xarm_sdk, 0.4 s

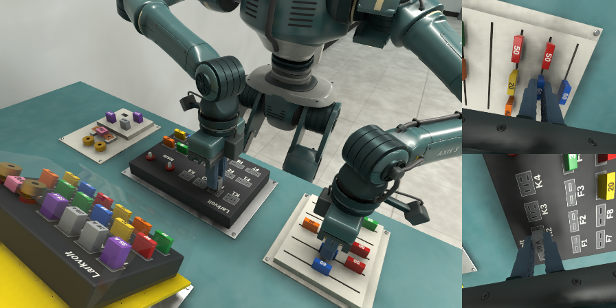R 463 72 873, 0 0 -100, -100 0 0, 14. L 458 311 837, 1 0 -100, 100 0 1, 8. Base. Camera 815 303 1265, -68 -39 -61, -54 84 7
right.set_servo_cartesian([463.2, 72.1, 872.6, -179.7, 0.1, -90.2])
right.set_gripper_position(111)
left.set_servo_cartesian([458.4, 310.9, 837.0, 179.6, 0.1, 89.8])
left.set_gripper_position(60)
base.move(0.0, 0.0, 0.0)

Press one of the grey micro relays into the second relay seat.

right.set_servo_cartesian([463.3, 72.1, 874.6, -179.9, 0.1, -90.2])
right.set_gripper_position(0)
left.set_servo_cartesian([459.1, 311.2, 836.2, 179.7, 0.2, 89.8])
left.set_gripper_position(0)
